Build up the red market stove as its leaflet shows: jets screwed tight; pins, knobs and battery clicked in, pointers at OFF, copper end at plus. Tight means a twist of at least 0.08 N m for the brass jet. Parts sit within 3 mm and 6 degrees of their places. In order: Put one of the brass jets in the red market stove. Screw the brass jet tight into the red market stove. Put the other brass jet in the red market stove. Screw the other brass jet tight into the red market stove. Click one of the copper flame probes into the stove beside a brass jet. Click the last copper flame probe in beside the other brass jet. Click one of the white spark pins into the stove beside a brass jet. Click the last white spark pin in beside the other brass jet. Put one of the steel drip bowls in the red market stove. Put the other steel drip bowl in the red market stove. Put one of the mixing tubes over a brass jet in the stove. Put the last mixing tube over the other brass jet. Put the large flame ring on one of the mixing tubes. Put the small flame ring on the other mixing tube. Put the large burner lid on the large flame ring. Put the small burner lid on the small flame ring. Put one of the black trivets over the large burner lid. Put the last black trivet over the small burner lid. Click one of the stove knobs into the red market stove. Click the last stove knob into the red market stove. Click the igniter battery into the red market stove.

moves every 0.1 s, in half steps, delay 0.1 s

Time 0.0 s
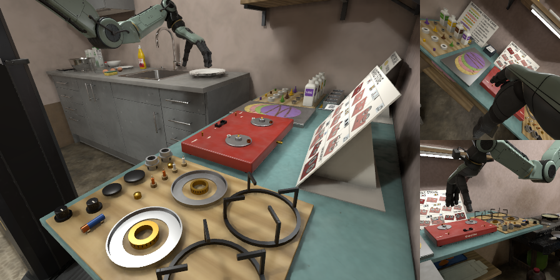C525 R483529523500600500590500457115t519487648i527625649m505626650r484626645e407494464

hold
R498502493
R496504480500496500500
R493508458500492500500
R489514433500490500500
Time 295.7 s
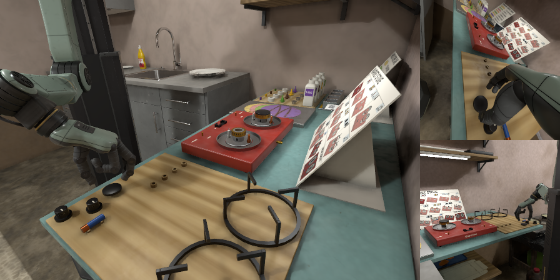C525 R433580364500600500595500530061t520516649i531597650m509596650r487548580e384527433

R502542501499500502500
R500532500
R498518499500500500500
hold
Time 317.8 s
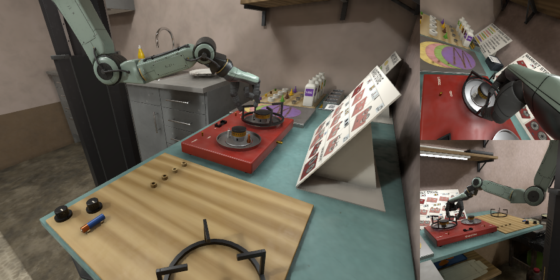C525 R535562452517598506597482518025t519526648i519586650m508554576r487551567e413524450

R500510500
R500512500
R500514500
R498514499
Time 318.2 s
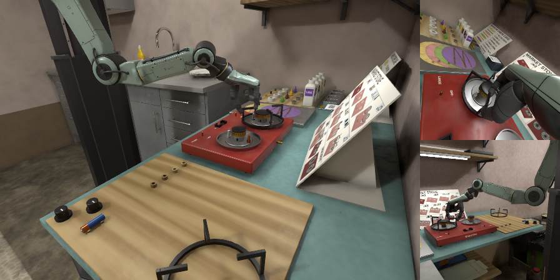C525 R535565453517598508597481518025t519526648i519586650m508554576r487551567e412524450

R498508499
hold
hold
hold
hold
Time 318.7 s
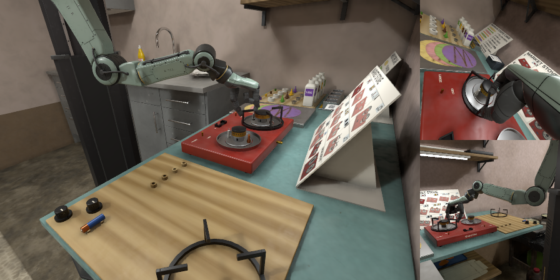C525 R535567452518598508597481518025t519526648i519586650m508554576r487551567e412524450

R500500500500500500500t501510498i501490498
Rt500499500i500499500
Ri500501500
hold
Rt500499500i500501500
Ri500501500
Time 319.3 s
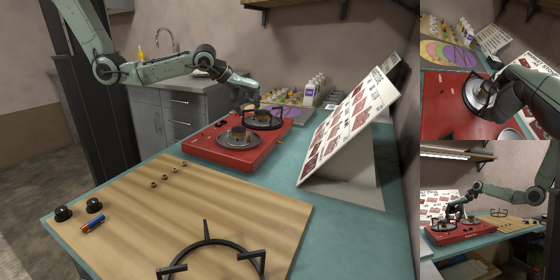C525 R535567452517598508597481518028t519524648i519588650m508554576r487551567e412524450

Rt500495500i500505500m500500501r500500501
Rt500494500i500506500m500499506r500498506
Rt500496500i500504500m500498509r500499506
Rt501499500m500498509r500499507
Rm500500507r500499507
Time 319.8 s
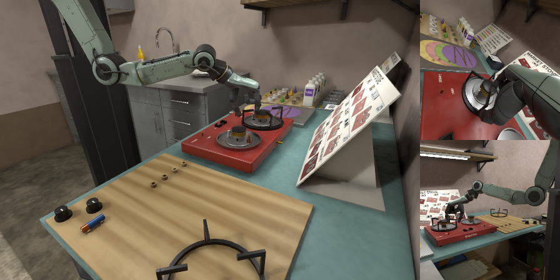C525 R535567452518598508597481517035t519519648i519593650m508553583r487549573e412524450

Rm500500505
hold
hold
R500488500r500500501
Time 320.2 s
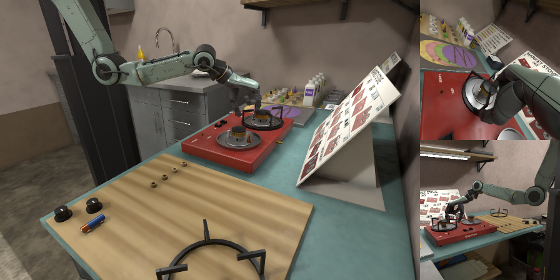C525 R535567452518598508597481517034t519519648i519593650m508552589r487548579e412524450

R498474499t500498500i500501500
R498456495500502500500
R496446486502504501500
R491458463500512500500
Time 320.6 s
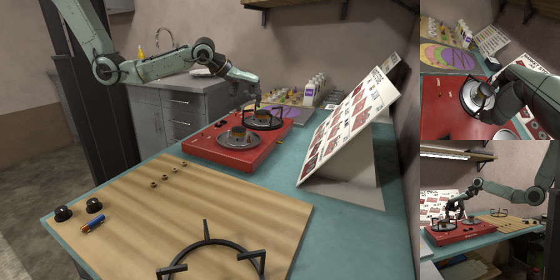C525 R535560452518598508597481516036t519518648i519594650m508552589r487548580e412524450

R483482437499520502500
R476500416499528502500
R472506402497534501500
R470510397497534501500
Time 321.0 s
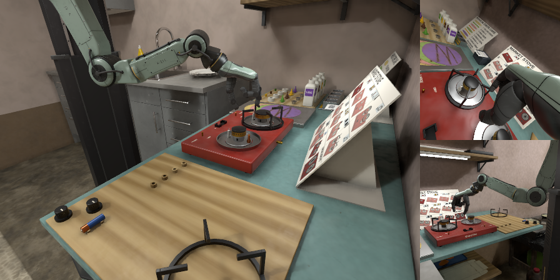C525 R531556437518598505598482500036t519518648i519594650m508552589r487548580e410525448

R472508397497534501500
R472510397497536501500
R472510397497536501500
R472510397497536501500
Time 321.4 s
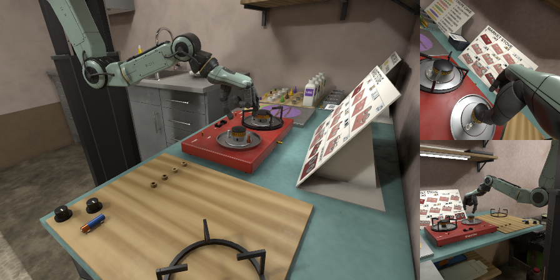C525 R524558414518598499595482474036t519518648i519594650m508552589r487548580e405526445

R472512395497536501500
R472512395497536501500
R472512395497536501500
R472512397497536503500
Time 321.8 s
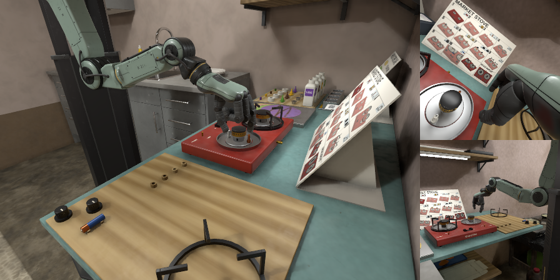C525 R518561391516598494585483450036t519518648i519594650m508552589r487548580e404526442

R472514397499536504500
R472512395499534502500
R472512395497534501500
R472512395497536501500
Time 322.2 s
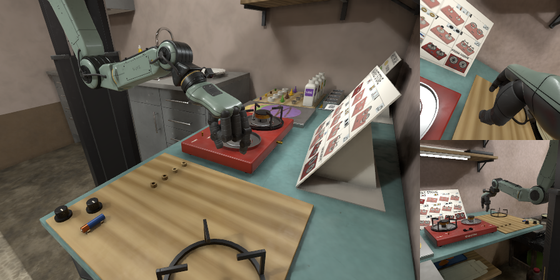C525 R512564368513599491569484429036t519518648i519594650m508552589r487548580e407524437

R474512396497536501500
R474512396497536503500
R472512395499536504500
R472512395499536502500
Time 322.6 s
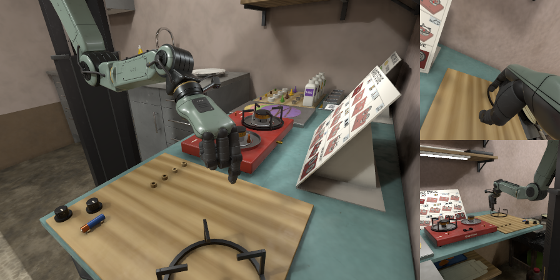C525 R505566345508599487548485413036t519517648i519594650m508552589r487548580e413521429

R474512398497534501500
R477510407497532501500
R480508421499526502500
R485504446499518502500
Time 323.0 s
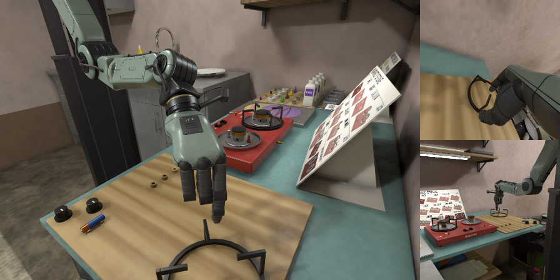C525 R500569324504599486525486404037t519517648i519594650m508552589r487548580e420514418

R492502468497512501500
R496500486
hold
hold
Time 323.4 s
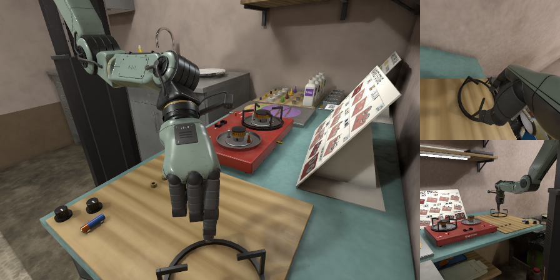C525 R498569317503599485518485403037t519517648i519594650m508552589r487548580e423510413

hold
hold
R500512500
R499524502
R499532502
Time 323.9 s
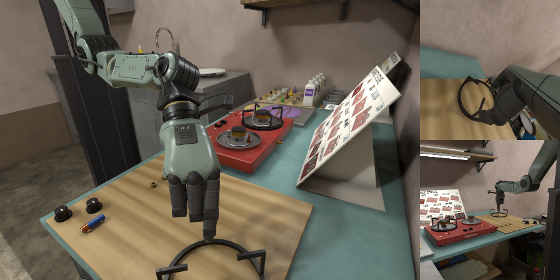C525 R498570317503599485518485403037t519517648i519594650m508552589r487548580e423510413

R500534500
R498526499
R500514500
hold
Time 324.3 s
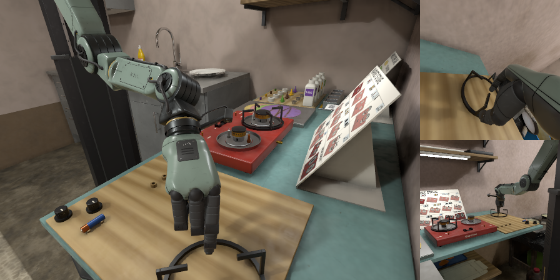C525 R498577318503599485518485403037t519517648i519594650m508552589r487548580e424509412

hold
hold
Rt500504500i500496500
Rt500507500i500493500
Rt500510500i500490500
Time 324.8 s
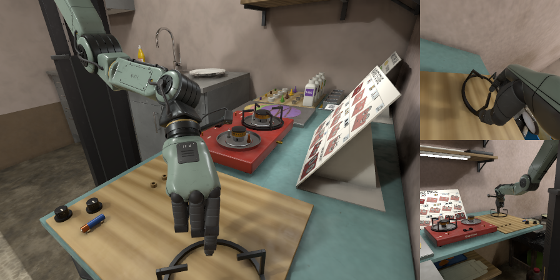C525 R498578318503599485518485403034t519519648i519593650m508552589r487548580e424509412

Rt500511500i501489500
Rt500498500i501489500
Rt501502499i501496499
Rt501510498i501489497m500500497r500500497
